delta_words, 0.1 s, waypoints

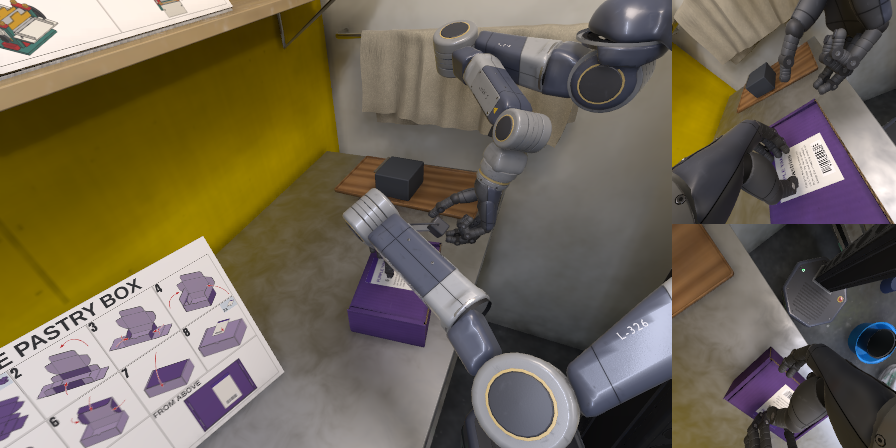R 167 494 606, -83 54 15, 53 84 -14, 52, tips 15 13 124, 24 80 125, 6 80 126, -10 40 66, -21 39 59. L 50 544 556, 0 100 0, -20 0 -98, 36, tips 15 -22 124, 21 -72 125, 4 -73 126, -12 -73 122, -27 -74 109. Base. Camera 640, -7 61 79, 99 12 0

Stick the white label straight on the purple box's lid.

R right 3 up 12 away 32 tipnear 3 cw 17 tipright 6 open 1t500500500i500500500m500500500r500500499l501500499 L right 3 down 20 near 1 tipaway 0 close 1t500499500i500500500m500501500r500500500l500500500 B500500500
